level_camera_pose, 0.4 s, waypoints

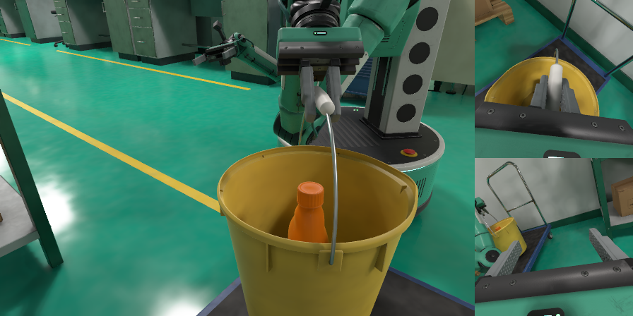R -97 197 1128, -40 7 -91, -88 24 41, 110. L 106 138 396, -4 64 -77, -100 -1 5, 20. Camera 732, -1 46 89, 100 3 0
R476549532460507409412524541110 L527534349496564423400499505020

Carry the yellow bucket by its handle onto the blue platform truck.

R476549532459507409412524541110 L533541343497564423400499503000
